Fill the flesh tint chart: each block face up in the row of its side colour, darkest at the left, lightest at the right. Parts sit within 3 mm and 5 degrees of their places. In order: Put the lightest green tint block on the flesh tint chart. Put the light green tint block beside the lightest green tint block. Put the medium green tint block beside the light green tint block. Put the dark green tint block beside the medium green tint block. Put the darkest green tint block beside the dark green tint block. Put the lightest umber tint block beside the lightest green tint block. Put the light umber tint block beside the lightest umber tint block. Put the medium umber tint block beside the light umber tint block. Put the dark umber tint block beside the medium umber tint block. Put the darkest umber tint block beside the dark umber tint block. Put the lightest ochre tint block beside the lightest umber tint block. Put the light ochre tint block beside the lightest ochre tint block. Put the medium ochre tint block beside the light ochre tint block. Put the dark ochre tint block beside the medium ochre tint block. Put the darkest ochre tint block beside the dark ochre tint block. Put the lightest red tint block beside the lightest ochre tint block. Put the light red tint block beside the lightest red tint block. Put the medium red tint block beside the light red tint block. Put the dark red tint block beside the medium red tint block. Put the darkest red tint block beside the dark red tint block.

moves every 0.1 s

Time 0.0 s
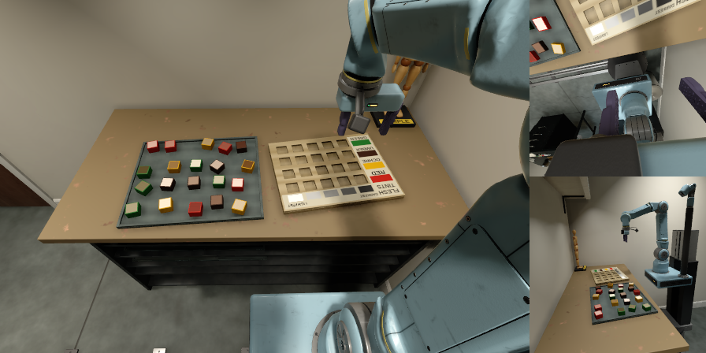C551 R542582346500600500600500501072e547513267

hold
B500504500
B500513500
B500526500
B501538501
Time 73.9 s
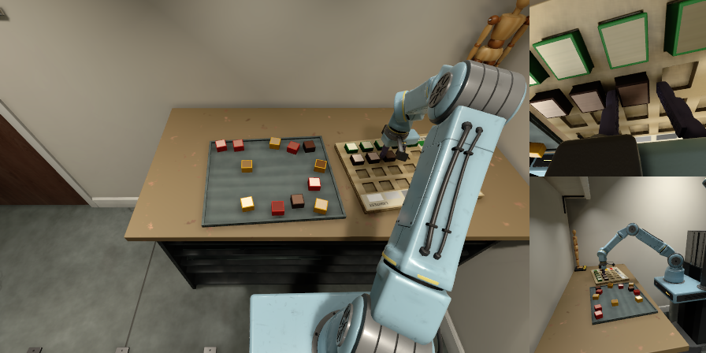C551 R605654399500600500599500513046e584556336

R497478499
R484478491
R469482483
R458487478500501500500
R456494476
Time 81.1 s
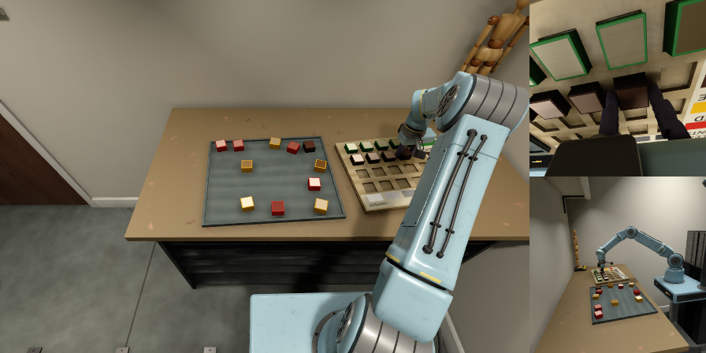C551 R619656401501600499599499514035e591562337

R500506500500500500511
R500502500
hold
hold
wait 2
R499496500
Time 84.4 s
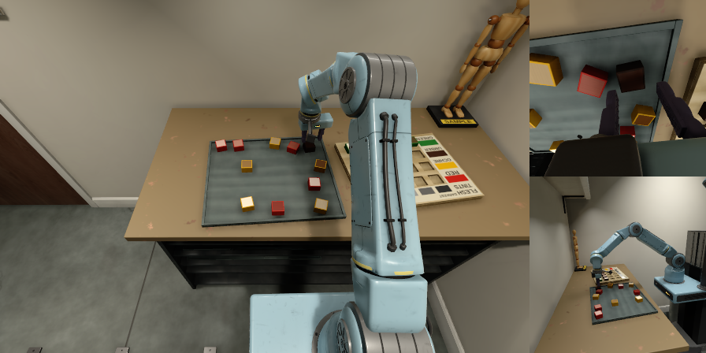C551 R539651412500600500599500517046e548555344

R500520496500499500500
R500517499
R500511500
R500507500
hold
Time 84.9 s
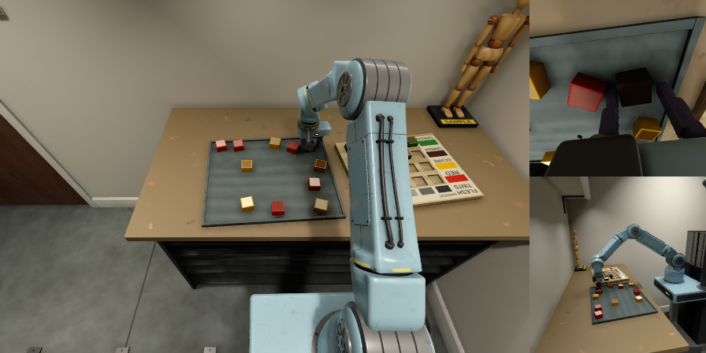C551 R539658412500600500598500517046e548558346

hold
R500500500500500500460
R500500500500500500460
R500500500500500500460
R500500500500500500461
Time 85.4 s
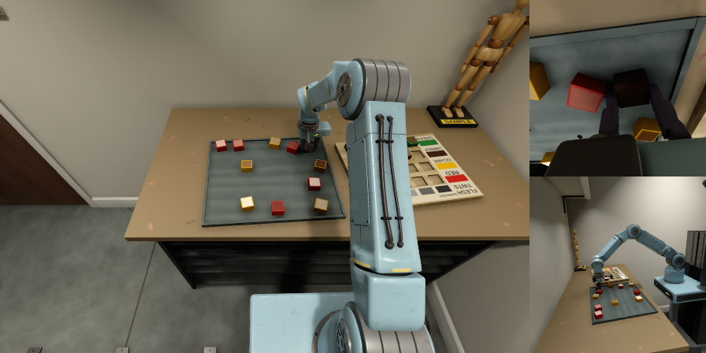C551 R539658412500600500598500517035e548559346

hold
hold
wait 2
R500488500
R503477500
R517472498
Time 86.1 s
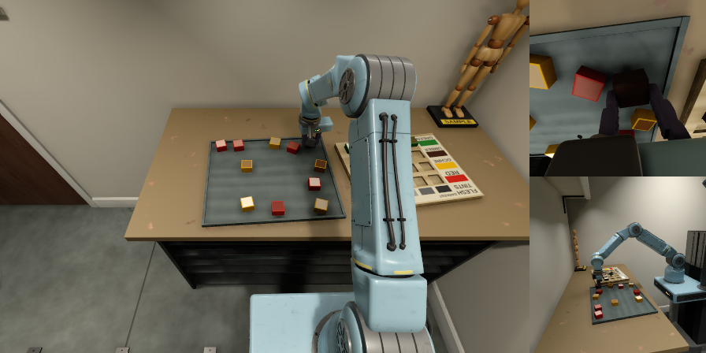C551 R540652412500600500598500517035e549556345

R533476496
R547482495500501500500
R553490495
R556496495
R556498494
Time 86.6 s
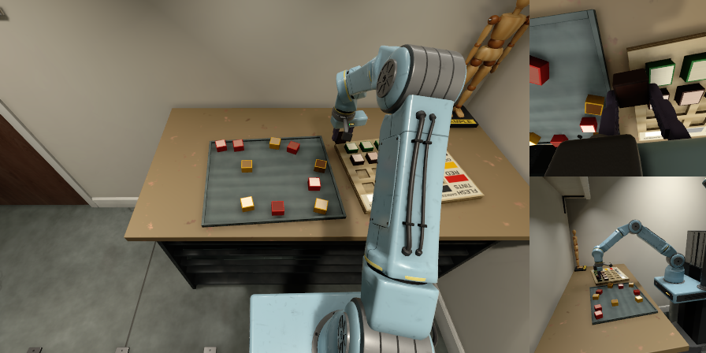C551 R567645409500600500599500517035e562551339

R555498494500501499500
R556499495
R557499495499501500500
R557499494
R555498494
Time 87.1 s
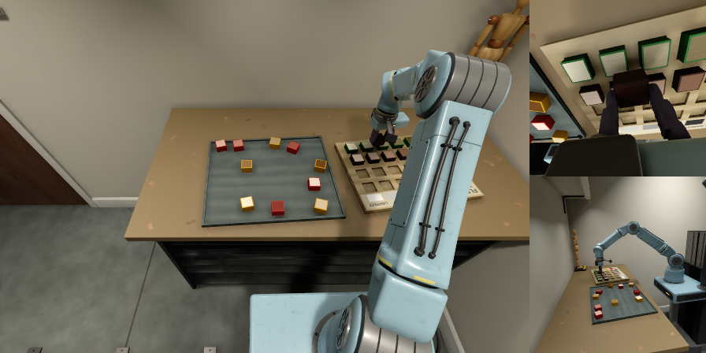C551 R597644405500600499599500515035e577553337

R555499494
R557500494500501499500e532512495
R554501495e530515496
R550505495500501500500
R542509496
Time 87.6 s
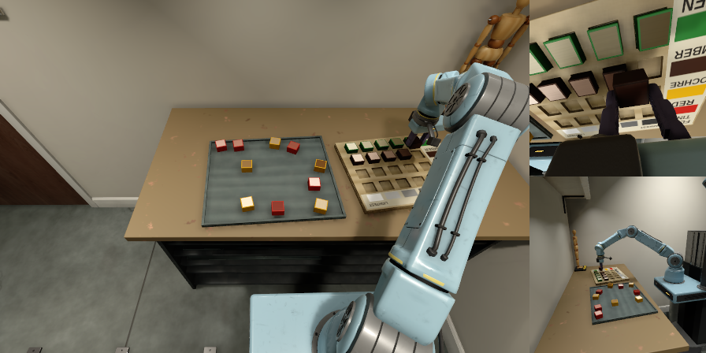C551 R624645402500600499599500514035e593560335

R530512497
R518513498
R508508499
hold
hold
hold
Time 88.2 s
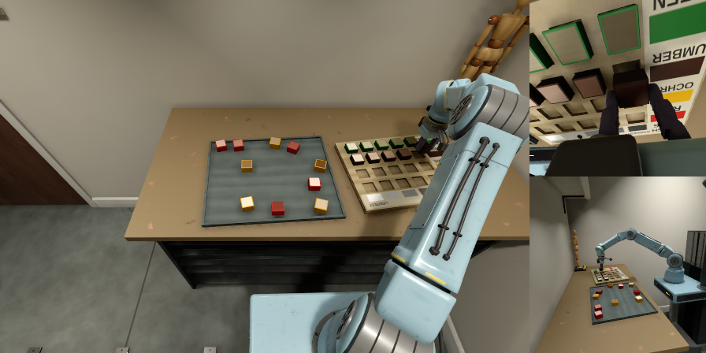C551 R633649401500600499599500514035e598566335

R499506501
R499511501
R499513500500501500500
R500510500
R500508500
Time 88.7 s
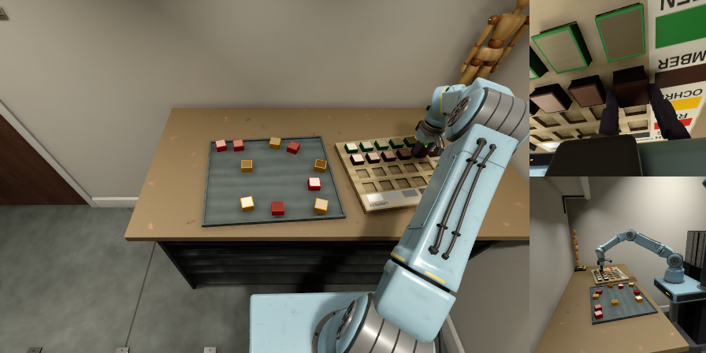C551 R633654402500600499599500513035e599568336

R500507500
R500505500
R500506500500500500511
hold
hold
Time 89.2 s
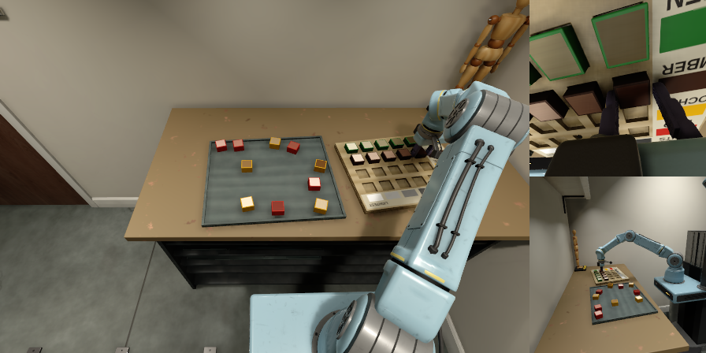C551 R633657401500600499599500513042e599569337

hold
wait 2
R499496500
R498491500
R498483500
R496477499
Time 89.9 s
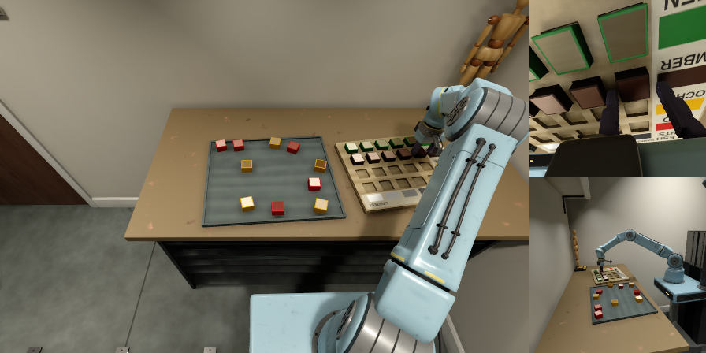C551 R632654401500600499599500513046e598567336

R482477494
R466482488500499500500
R454488484
R449494483500499500500
R447498482
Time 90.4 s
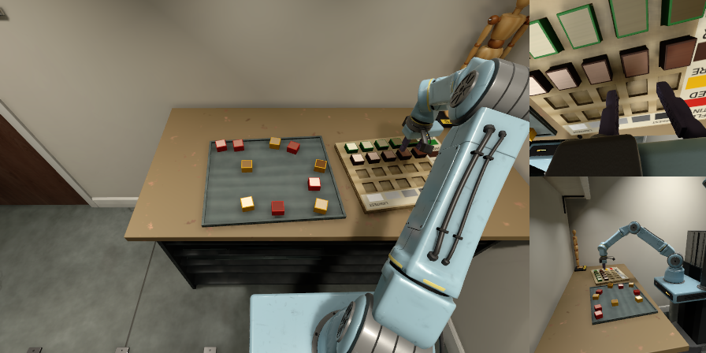C551 R614645395501600500599499514046e588551330

R447499482500499500500
R449500482
R448500482500499501500
R448500483
R448500483499499500500
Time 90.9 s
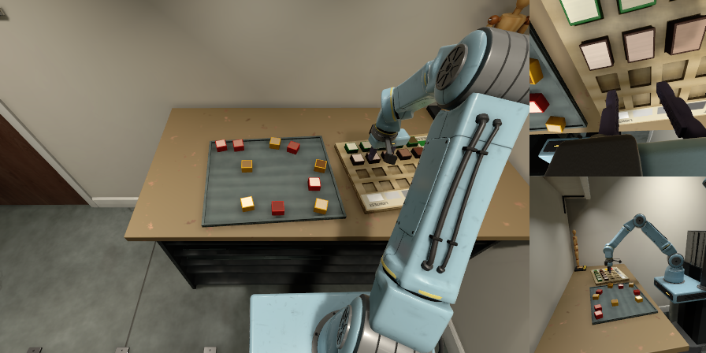C551 R585645386500600500599500516046e573539325

R447500482499499500500
R447500482500499500500
R448500482500499500500
R448500483
R449500483500499501500
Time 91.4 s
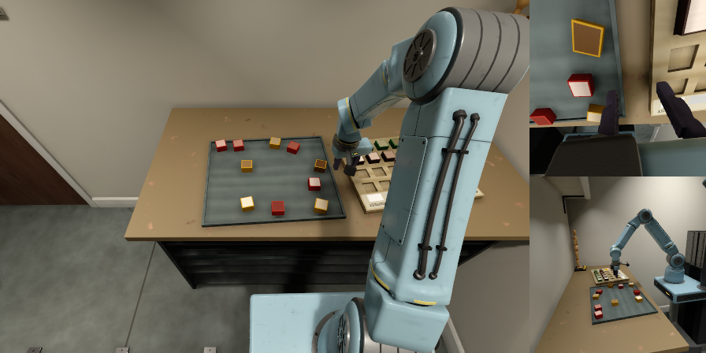C551 R556645376501600500599499517046e558533321

R448500482500498501500
R448500482
R447500482
R447500482500499500500
R448500482
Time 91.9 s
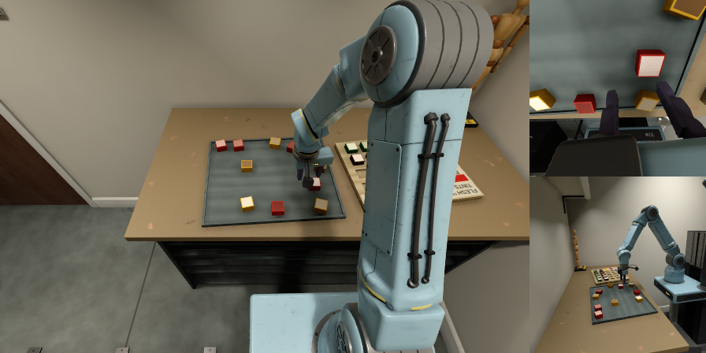C551 R527645366500600500598500519046e542530317

R448500482500499500500
R448500482
R448500482500499501500
R449501483
R454503485500499500500
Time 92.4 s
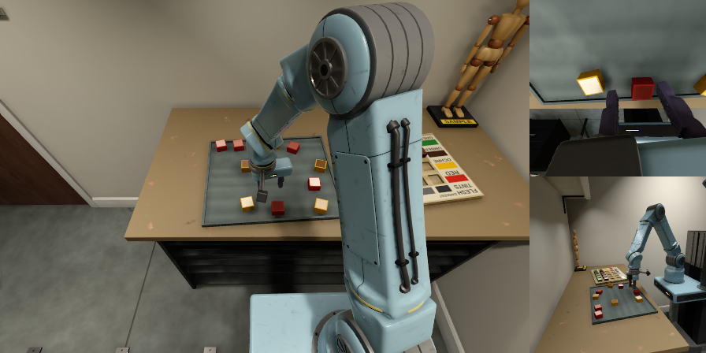C551 R499645357500600500598500521046e527530314

R459505486
R470507489500499500500
R481508493
R491505498
hold
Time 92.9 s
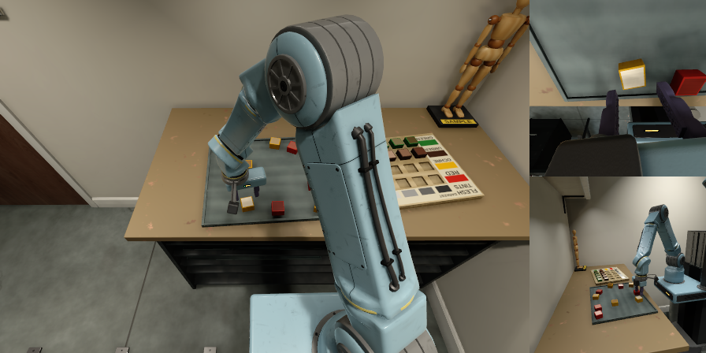C551 R485648352501600500598499522046e517533314

hold
hold
R502510500
R503519499
R502521500
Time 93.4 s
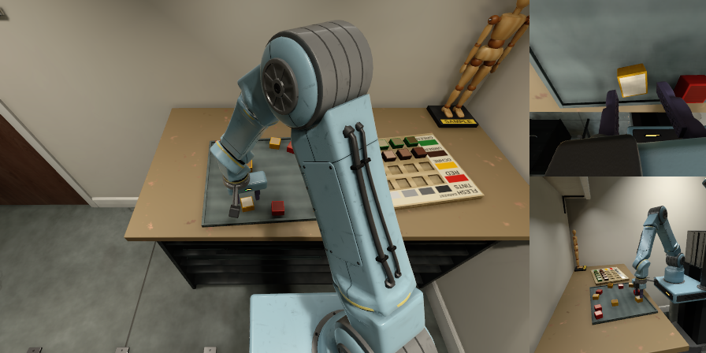C551 R485652352500600500598499522046e516534316

R500517500
R500512500
R500507500
hold
hold
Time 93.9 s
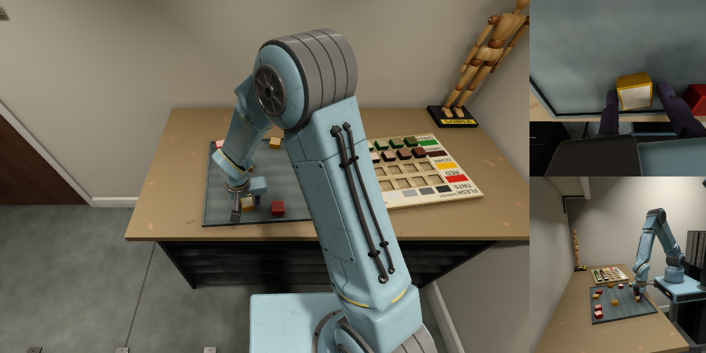C551 R485658352500600500598499522046e514538319

R500500500500500500460
R500500500500500500460
R500500500500500500460
R500500500500500500464
hold
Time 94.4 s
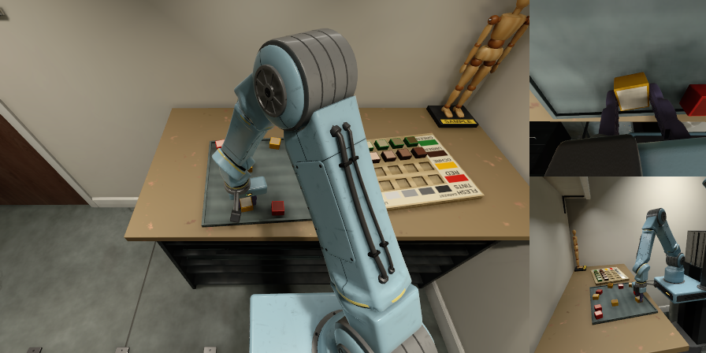C551 R485658352500600500598499522035e514538319

hold
R500489500
R502478500e514488492
R514474503e522485491
R527476509500501500500
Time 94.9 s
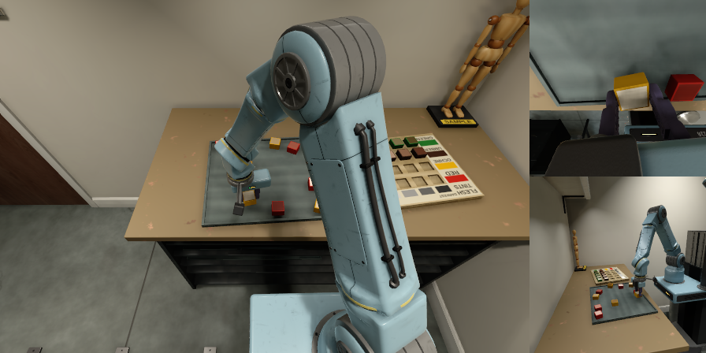C551 R489649353500600501598499522035e519533316

R538482512
R546489515499501500500
R550495516499502500500
R550498516
R550499516
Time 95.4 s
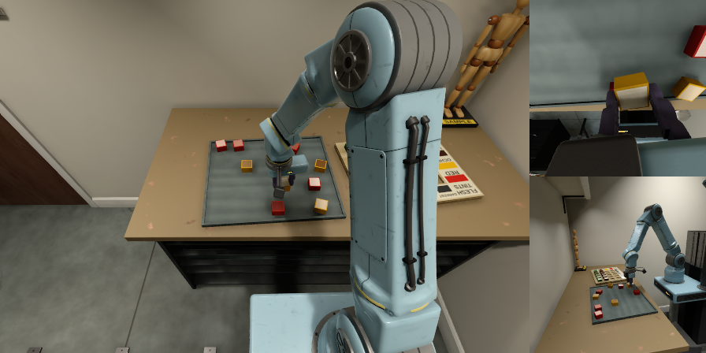C551 R515645361500600500598500519035e535529316

R550499516500501499500
R550499516
R549499516501502500500
R550499516500502500500
R551498516
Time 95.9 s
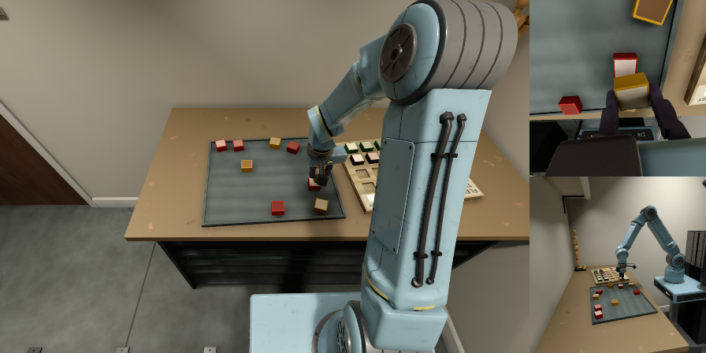C551 R542644370500600500599500517035e550530318

R550499516500501499500
R550499516
R550501516500502500500
R548502515
R544506514
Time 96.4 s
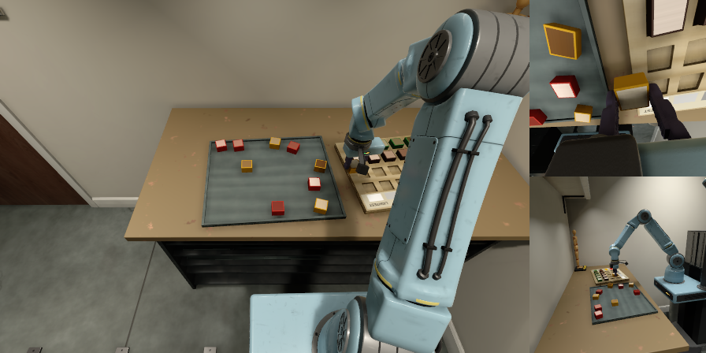C551 R567644377500600499599500515035e564534321

R537509512500501499500
R526512509
R515512505501501500500
R507507502
R502502500
